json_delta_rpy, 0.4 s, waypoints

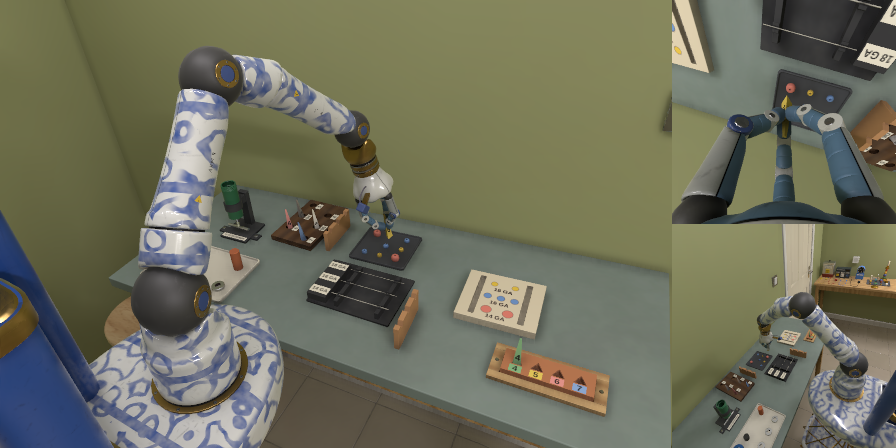R 580 -93 951, 16 -19 -97, 28 95 -14, 0, tips 0 -6 146, 8 5 146, -8 5 146. Base. Camera -256 -523 1589, 69 47 -56, 51 -86 -10

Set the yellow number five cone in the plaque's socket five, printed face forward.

{"arm": {"position": {"x": -61.4, "y": -138.6, "z": 0.5}, "rotation": {"roll": 0.5, "pitch": 1.5, "yaw": -27.1}, "thumb": {"thumb_x": 0.0, "thumb_y": 8.6, "thumb_z": -4.7}, "index": {"index_x": -10.2, "index_y": -5.9, "index_z": -6.5}, "middle": {"middle_x": 10.0, "middle_y": -5.7, "middle_z": -6.4}}, "base": {"forward": -0.1, "left": 0.1, "turn_left": 0.0}}
